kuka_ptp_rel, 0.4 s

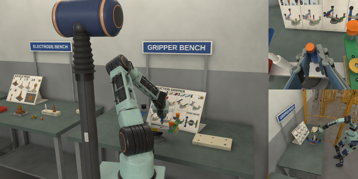R joints -31 47 -48 106 122 31 77, 721 -40 1013, 75 1 -66, 0 -100 -1, 16. Torso joints 404. Base. Camera -766 -162 1581, 95 19 -25, 19 -98 -3

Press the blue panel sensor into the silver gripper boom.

PTP_REL {A1 -0.09, A2 0.17, A3 -0.06, A4 0.26, A5 0.57, A6 0.22, A7 -0.48}
GRIP(0.0)
